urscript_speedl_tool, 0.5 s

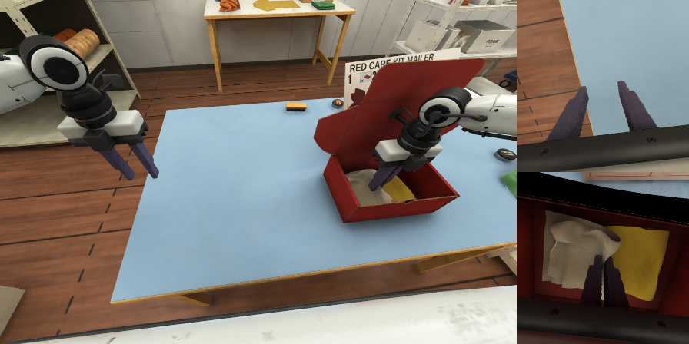R 345 459 312, 0 100 0, 99 0 13, 5. L -295 376 293, 0 100 0, 100 0 10, 50. Base. Head -6 52. Camera 488, 0 78 62, 100 0 0

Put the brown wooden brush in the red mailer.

speedl(in_tool([0.000, 0.024, -0.004, 0.00, 0.00, 0.00]), a=5) # right
rq_move(186) # right
speedl(in_tool([0.000, 0.000, 0.000, 0.00, 0.00, 0.00]), a=5) # left
rq_move(156) # left
set_base([0.000, 0.000, 0.000])
set_head([0.00, 0.00])
